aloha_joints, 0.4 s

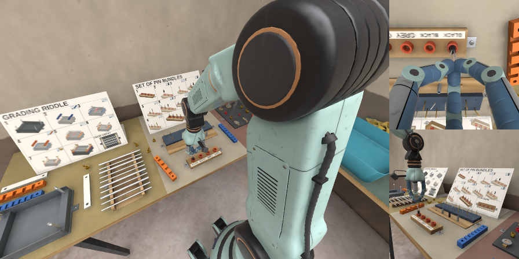R joints 13 4 124 5 42 -66, 350 -77 106, 3 1 -100, 64 76 3, 0, tips 0 -8 146, 6 4 147, -6 3 146. Torso joints 237. Base. Camera 38 160 638, 56 -44 -71, -62 -79 0
[0.226, 0.074, 2.161, 0.085, 0.726, -1.157, 0.00, 0.000, -0.008, 0.146, 0.006, 0.004, 0.147, -0.006, 0.003, 0.146, 0.237, 0.000, 0.000, 0.000]

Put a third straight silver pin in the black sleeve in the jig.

[0.225, 0.106, 2.166, 0.089, 0.689, -1.161, 0.00, 0.000, -0.003, 0.144, 0.000, 0.001, 0.143, 0.000, 0.000, 0.143, 0.237, 0.000, 0.000, 0.000]
